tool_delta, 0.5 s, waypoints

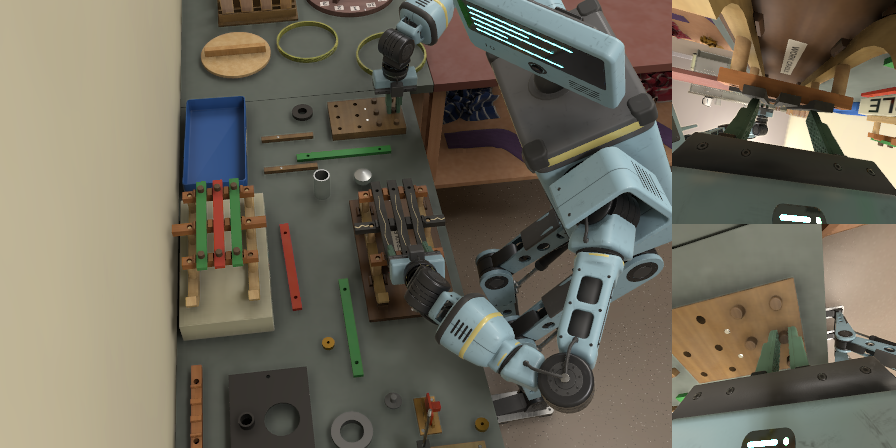R 134 1433 1584, 1 100 0, 99 -1 12, 13. L 138 1360 1044, -10 48 87, -99 0 -12, 66. Base. Camera 1459, -1 77 64, 100 2 0

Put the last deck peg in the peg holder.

R500499500500500500515 L511500506500503500499 B500500500
